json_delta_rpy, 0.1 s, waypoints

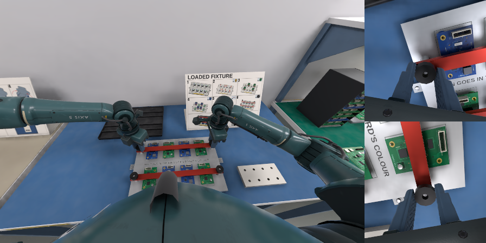R 420 -180 64, -1 -1 -100, 100 1 -1, 29. L 427 156 65, 0 1 -100, -48 -88 -1, 28. Base. Camera 110 -8 537, 70 -7 -72, -10 -99 0

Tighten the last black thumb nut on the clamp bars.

{"right": {"position": {"x": 0.7, "y": 0.4, "z": 0.4}, "rotation": {"roll": 0.1, "pitch": -0.6, "yaw": -27.7}, "grip": 0.01}, "left": {"position": {"x": -0.1, "y": -0.2, "z": 0.6}, "rotation": {"roll": 0.0, "pitch": -0.1, "yaw": -27.1}, "grip": 0.01}, "base": {"forward": -0.2, "left": 0.3, "turn_left": 0.0}}
